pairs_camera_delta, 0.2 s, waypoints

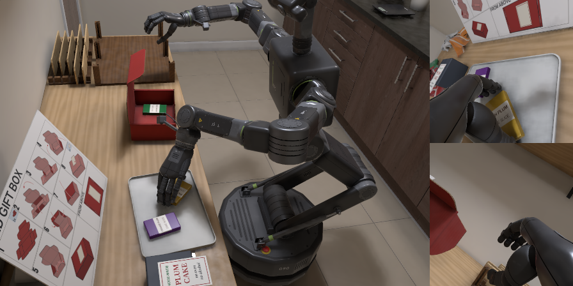R -240 -425 1495, -70 71 7, -49 -41 -77, 50, tips 15 14 124, 21 79 125, 4 80 126, -13 80 121, -28 82 109. L -128 135 1135, 0 80 60, 49 -52 70, 96, tips 15 12 123, 21 -104 125, 4 -106 125, -13 -107 121, -28 -105 102. Base. Camera 853, 7 -77 -63

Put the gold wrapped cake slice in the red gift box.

R: position x=+0 y=+0 z=+0 grip=+1 thumb thumb_x=+0 thumb_y=+0 thumb_z=+0 index index_x=+0 index_y=+0 index_z=+0 middle middle_x=+0 middle_y=+0 middle_z=-1 ring ring_x=+0 ring_y=+0 ring_z=+0 little little_x=+0 little_y=+0 little_z=+0 | L: position x=+0 y=+0 z=+0 grip=-15 thumb thumb_x=+0 thumb_y=-12 thumb_z=+2 index index_x=+0 index_y=+12 index_z=+1 middle middle_x=+0 middle_y=+12 middle_z=+0 ring ring_x=+0 ring_y=+12 ring_z=+0 little little_x=+0 little_y=+8 little_z=+5 | base forward=+0 left=+0 turn_left=+0.0
